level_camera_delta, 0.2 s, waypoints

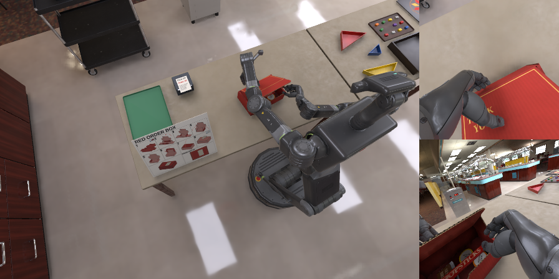R 424 1157 746, -63 59 51, 52 -17 84, 14, tips 15 32 125, 21 61 126, 4 61 125, -13 61 121, -27 64 109. L 246 1200 833, 50 73 -46, 37 -66 -65, 81, tips 18 2 124, 21 -94 126, 3 -94 126, -12 -94 122, -27 -95 107. Base. Camera 1309, -3 94 35, 100 3 0

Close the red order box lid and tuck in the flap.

R478496473502479482499t500500500i500500500m500500500r500500500l500500500 L501502494500500500497t497496500i500500500m500500500r500500500l500500500 B500501500
